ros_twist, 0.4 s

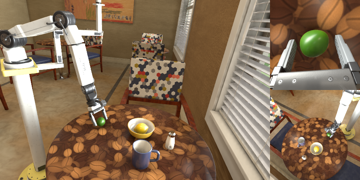R 491 292 775, 46 15 -88, 28 -96 -1, 68. Camera 1173 -41 1308, -70 58 -41, 61 79 7

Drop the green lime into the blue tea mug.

twist: {linear: {x: 0.000, y: 0.002, z: -0.013}, angular: {x: 0.00, y: 0.00, z: 0.00}}
gripper: {position: 0.068}
